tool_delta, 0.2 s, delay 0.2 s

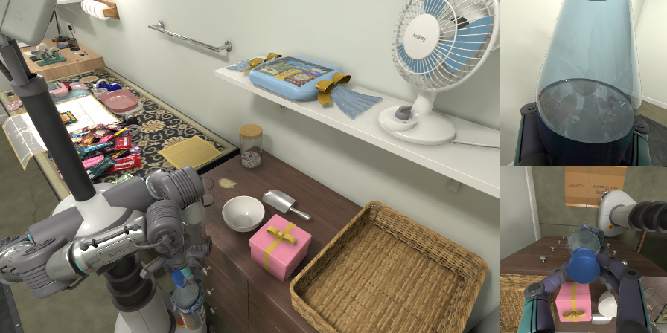R -153 559 323, 0 100 0, -79 0 61, 25, tips 0 -19 96, 8 18 96, -8 17 97. L -154 665 302, -5 0 -100, -100 0 5, 30, tips 0 22 94, 8 -20 95, -8 -20 95. Camera 807, 0 63 78, 100 0 0

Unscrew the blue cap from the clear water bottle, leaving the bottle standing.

R503502483500500500485t500524489i500481493m500481492 L495499499500500500485t500473490i500524490m500523491
